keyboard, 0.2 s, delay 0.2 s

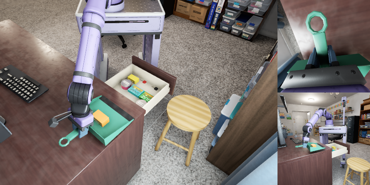R -223 643 397, -16 97 -20, -76 1 65, 26. Camera 1427, 2 72 69, 100 -2 0

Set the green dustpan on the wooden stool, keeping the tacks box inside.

> d41 r9 w16 e1 x26
